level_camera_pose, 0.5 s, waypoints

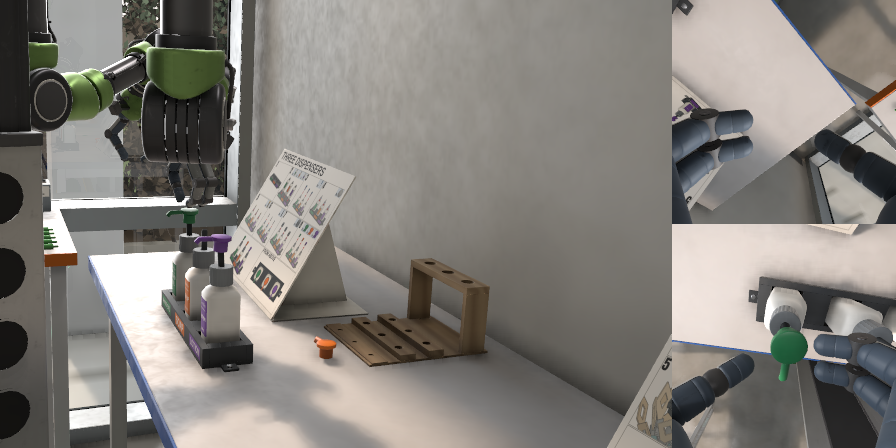R -252 262 1374, 0 100 0, 61 0 -79, 44, tips 0 -31 129, 12 30 130, -12 30 130. L -406 222 1617, 0 100 0, -90 0 43, 45, tips 0 32 130, 12 -31 131, -12 -31 131. Base. Camera 464, 1 20 98, 100 -5 0
R437566593500600500561500421044t500500500i500500500m500500500 L398556654500600500410500543045t500500500i500500500m500500500 B500500500

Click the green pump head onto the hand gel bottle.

R437570593500600500561500421035t500505500i500495500m500495500 Li500500499m500500499
